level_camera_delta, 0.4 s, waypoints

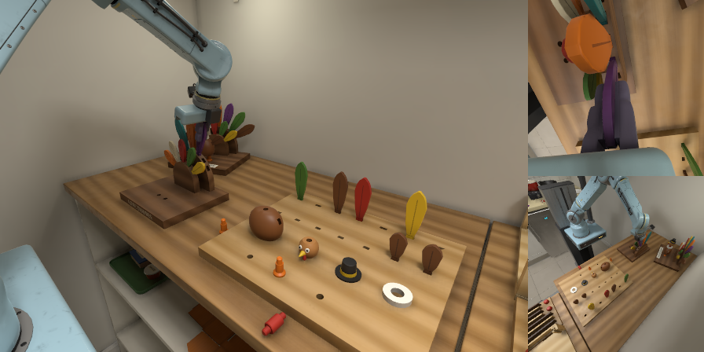R -169 187 750, -25 94 23, 68 1 73, 6. Base. Camera 363, -1 38 93, 100 1 0

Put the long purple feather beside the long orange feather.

R499506502499500500494 B500500500
